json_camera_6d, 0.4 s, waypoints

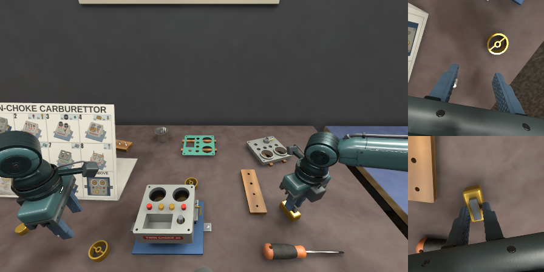R 256 195 528, -1 80 60, 93 -21 29, 21. L -308 196 428, 0 80 60, 23 58 -78, 54. Base. Head 0 37. Camera 520, 0 -80 -60
{"right": {"position": [0.256, 0.195, 0.528], "rotation": [-0.360, -0.567, 0.741, 0.933, -0.211, 0.292], "gripper": 0.021}, "left": {"position": [-0.308, 0.196, 0.428], "rotation": [0.974, -0.139, 0.179, 0.227, 0.585, -0.779], "gripper": 0.054}, "base": [0.000, 0.000, 0.000], "head": [-0.002, 0.646]}

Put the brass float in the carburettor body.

{"right": {"position": [0.256, 0.199, 0.531], "rotation": [-0.361, -0.568, 0.740, 0.932, -0.212, 0.293], "gripper": 0.021}, "left": {"position": [-0.308, 0.196, 0.428], "rotation": [0.974, -0.139, 0.179, 0.227, 0.585, -0.779], "gripper": 0.054}, "base": [0.000, 0.000, 0.000], "head": [-0.002, 0.646]}
